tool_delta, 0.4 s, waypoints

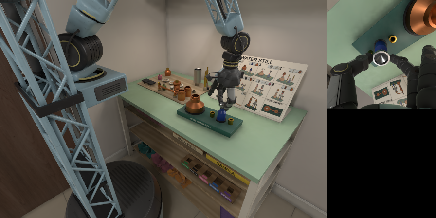R 267 404 703, -1 100 4, -11 -4 99, 37, tips 0 -32 176, 30 104 173, 0 29 178, -30 99 175. Base. Camera 1285, -3 52 86, 100 5 0

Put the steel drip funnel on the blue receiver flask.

R500501491501500499505t500496500i500502499m500504500r500501500 B501500500
